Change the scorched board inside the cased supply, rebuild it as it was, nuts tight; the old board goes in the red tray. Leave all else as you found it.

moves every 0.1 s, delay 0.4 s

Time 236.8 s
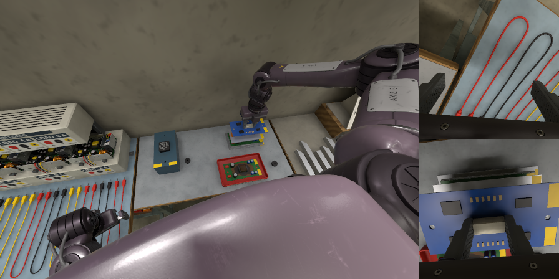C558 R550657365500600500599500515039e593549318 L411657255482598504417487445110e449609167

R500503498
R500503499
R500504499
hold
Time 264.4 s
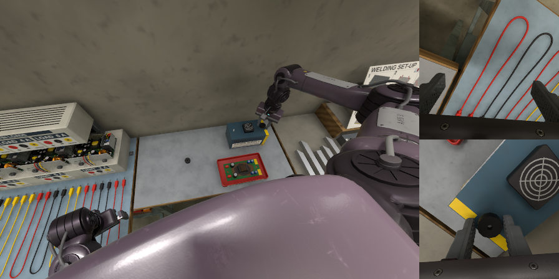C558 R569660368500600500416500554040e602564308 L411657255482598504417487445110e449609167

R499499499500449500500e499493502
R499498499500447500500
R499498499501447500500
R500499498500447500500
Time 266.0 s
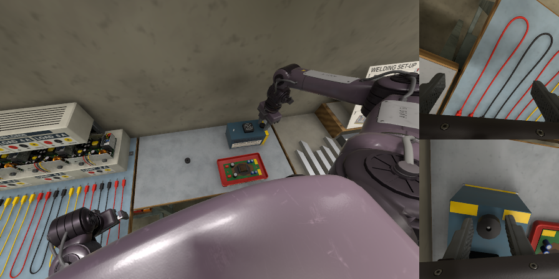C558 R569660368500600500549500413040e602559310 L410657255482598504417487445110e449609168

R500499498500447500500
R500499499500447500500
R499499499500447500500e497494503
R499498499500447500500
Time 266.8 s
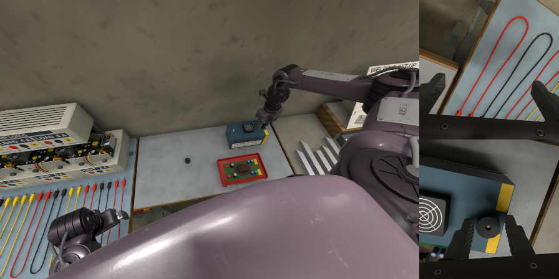C558 R569661368500600500585500552040e601558311 L410657255482598504417487445110e449609167

R500499499500469500500
hold
hold
hold
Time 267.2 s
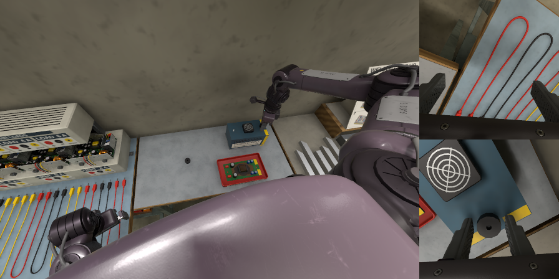C558 R569661369500600500522500597040e601556312 L410657255482598504417487445110e449609168

R499499498500500500478
hold
hold
hold
hold
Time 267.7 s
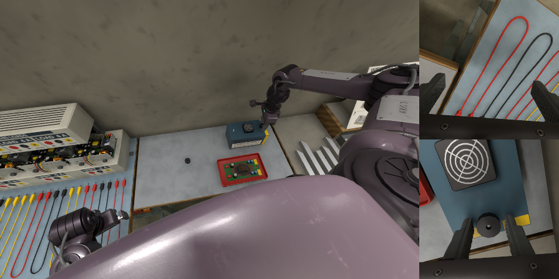C558 R569661369500600500505500600040e601556312 L410657255482598504417487445110e449609167

hold
R500499499501512499500
R500499499500534499500
R500499499500549500500
R500499499501554500500e501501499
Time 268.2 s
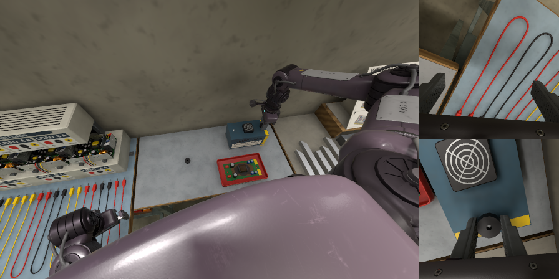C558 R569661368500600500504500600029e601556312 L410657255482598504417487445110e449609167

R500499499500554500500
R500499499500554500500
R500499499501555500500
R500499499500554500500
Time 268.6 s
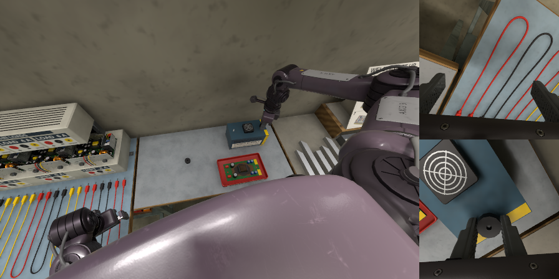C558 R569661368500600500546500589029e601557311 L411657255482598504417487445110e449609168

R500499499500546500500
R500499500500532500500
R500499500500522500500
R500499500501518499500
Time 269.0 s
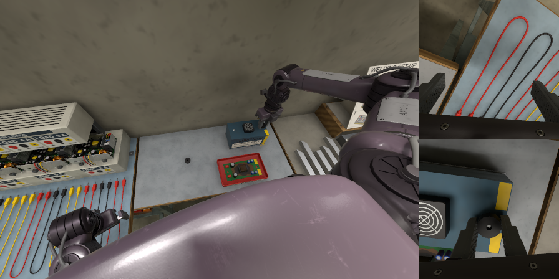C558 R569660368500600500596500526029e602558311 L411657255482598504417487445110e449609168

R500499499501517499500
R500499499500518500500
R501499499500526500500e499499501
R501499499500540500500
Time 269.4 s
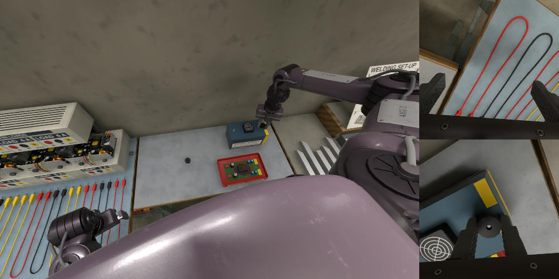C558 R569660369500600500596500473029e602559311 L411657255482598504417487445110e449609168

R501499499500551500500
R501499499500554500500
R501499499500554500500
R501499499500554499500
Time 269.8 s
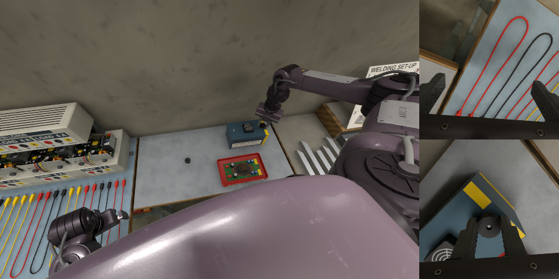C558 R569660368500600500583500445029e602559310 L411657255482598504417487445110e449609168

R501499499500555499500
R501499499500555500500e499501501
R501499499500554500500
R501499499500554500500
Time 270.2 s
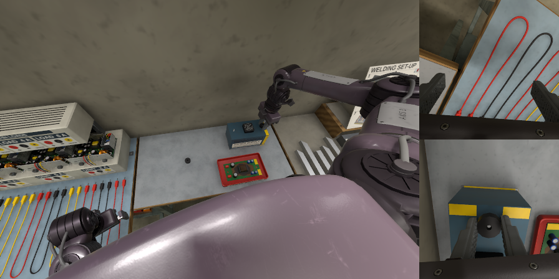C558 R569660368499600500520500402029e602561310 L411657255482598504417487445110e449609167

R501499498500554500500
R501499498500554500500
R501499498500554500500
R500499498500554500500
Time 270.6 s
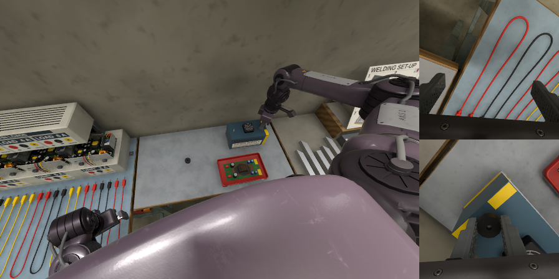C558 R569660369500600500442500419029e602562309 L411657255482598504417487445110e449609167

R500499498500555500500e498501502
R500499498500554500500
R500499498500542500500
R500499498500521500500
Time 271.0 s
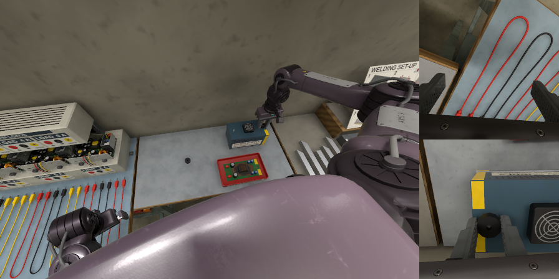C558 R569660368500600500401500487029e603563309 L411657255482598504417487445110e449609167

hold
hold
R500499498500499500512
hold
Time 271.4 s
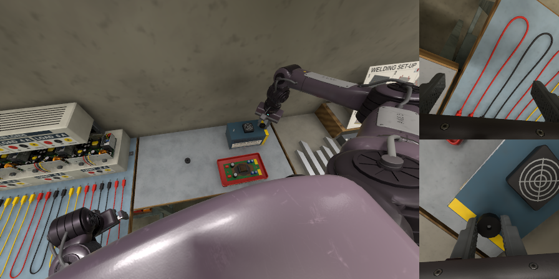C558 R569660368500600500419500559029e602564309 L411657255482598504417487445110e449609167

R500499498500500500500
hold
hold
hold
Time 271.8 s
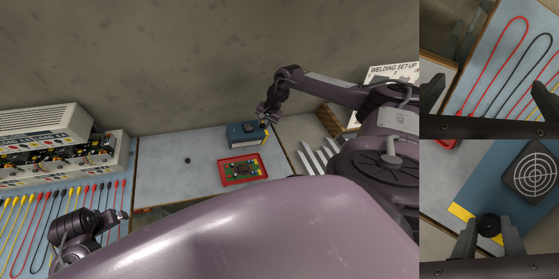C558 R569660368500600500422500562029e602564309 L411657255482598504417487445110e449609167

R499499500500496500500
R499499500500478500500
R499499499500458500500
R499499498500448500500
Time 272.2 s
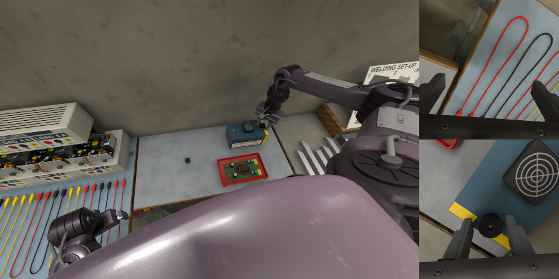C558 R569660368500600500422500562041e602564309 L411657255482598504417487445110e449609167

R500499498500447500500
R500498499500447500500
R500499499500447500500
R499499499500447500500e499494502
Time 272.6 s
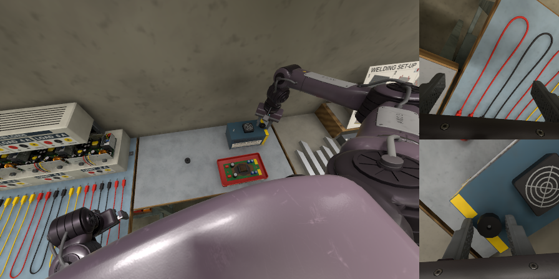C558 R569660369500600500406500533041e602564309 L410657255482598504417487445110e449609167

R499499499500447500500
R499498499500447500500
R499499498500447500500
R500499498500447500500
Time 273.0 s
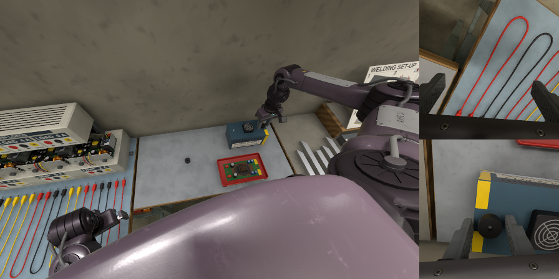C558 R569660368500600500411500455041e602563309 L410657255482598504417487445110e449609168

R500499499500447500500
R499499499501447500500
R499499499501447500500
R500499498500447500500e498494503
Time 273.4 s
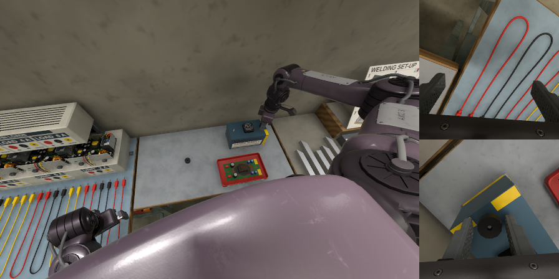C558 R569660368500600500470500404041e602561310 L411657255482598504417487445110e449609167

R499499498500447500500
R499498499500447500500
R500499498500447500500
R500499499500447500500
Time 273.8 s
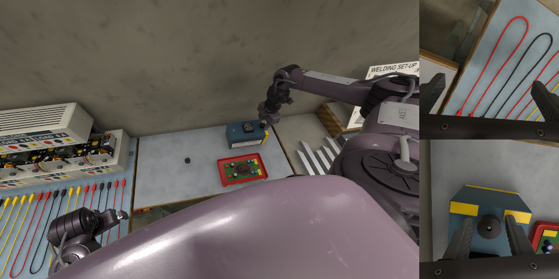C558 R569660369500600500548500412041e602560310 L410657255482598504417487445110e449609167

R500499499500447500500
R499499499501446500500
R499498499501447500500
R500499498500447500500e497493504
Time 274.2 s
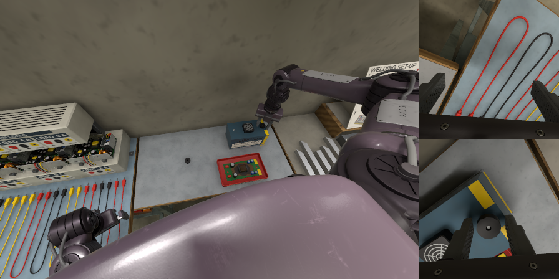C558 R569661368500600500597500474041e602559311 L411657255482598504417487445110e449609167

R500499499500447500500
R499498499500447500500
R500499498500450500500
R500499499500469500500
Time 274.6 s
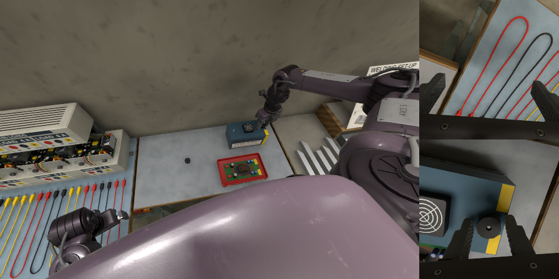C558 R569661368500600500586500552041e602558311 L411657255482598504417487445110e449609167

hold
R499499499500498500500
hold
hold
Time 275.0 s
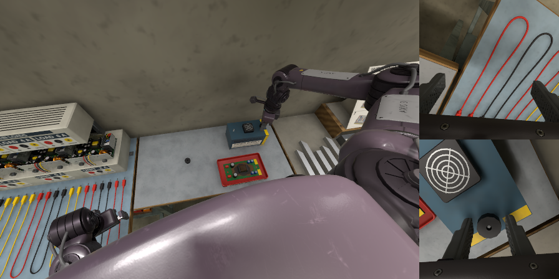C558 R569661368500600500524500597041e601555312 L411657255482598504417487445110e449609167

R500499498500501500478
hold
hold
R499498499
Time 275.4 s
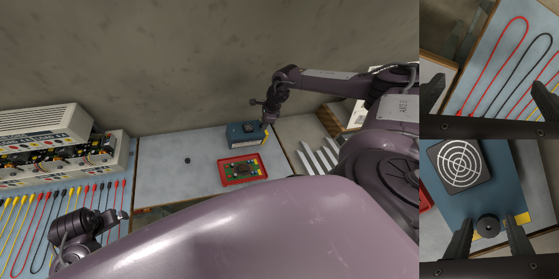C558 R569661369500600500514500599041e601555312 L410657255482598504417487445110e449609167

hold
hold
R499498499501504500500
R499498499501522500500
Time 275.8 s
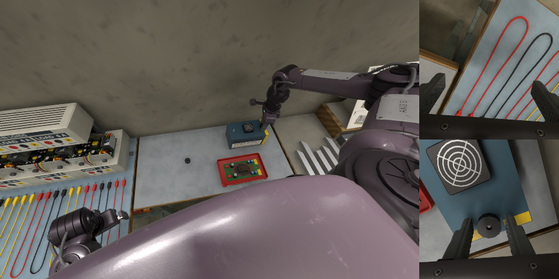C558 R569661368500600500515500599036e601555312 L410657255482598504417487445110e449609167

R499498499500542500500
R499498499500551500500
R499498499500553500500
R499498500500553500500
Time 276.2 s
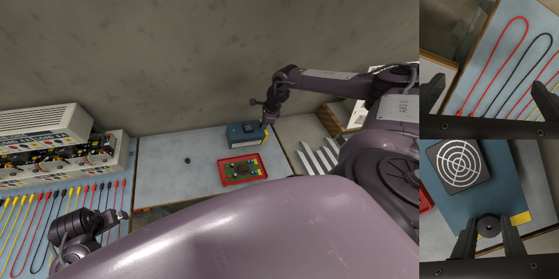C558 R569661368500600500517500599029e601555312 L410657255482598504417487445110e449609167

R500498500500553500500
R500498500500553500500
R500498500500553500500e499501501
R500498500500554500500
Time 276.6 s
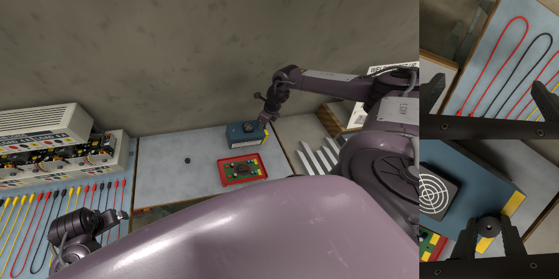C558 R569661368500600500577500564029e601557311 L410657255482598504417487445110e449609168

R500498500500554500500
R500498500501553500500
R501498500501553500500
R501498500500553500500
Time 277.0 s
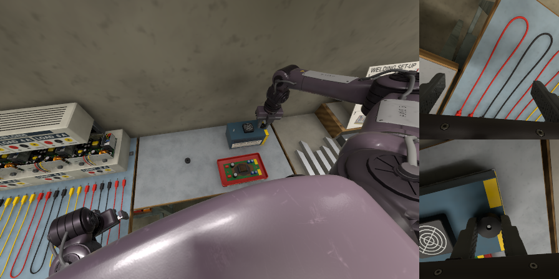C558 R569661368500600500599500490029e602559311 L411657255482598504417487445110e449609168

R501498500500554500500
R501498499500554499500e498501502
R501498499500553499500
R501498499500553499500
